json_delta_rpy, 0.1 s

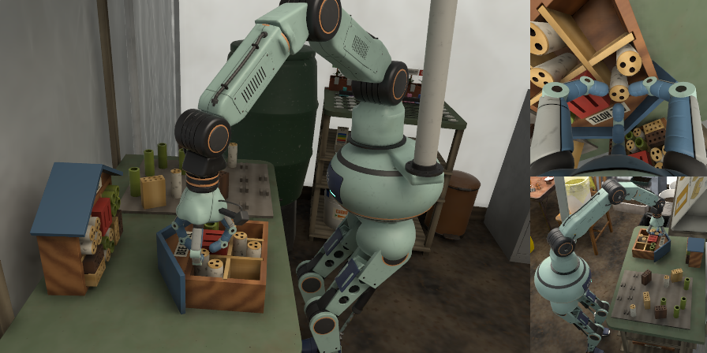R 440 427 85, 1 1 -100, 92 39 1, 32, tips 0 -24 132, 21 12 132, -21 12 133. Base. Camera 407 1110 581, -11 -90 -43, -99 9 7

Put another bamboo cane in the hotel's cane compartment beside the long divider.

{"arm": {"position": {"x": 0.2, "y": -0.7, "z": 5.5}, "grip": 0.23, "thumb": {"thumb_x": 0.0, "thumb_y": -1.0, "thumb_z": 0.0}, "index": {"index_x": 1.1, "index_y": 0.5, "index_z": 0.0}}}
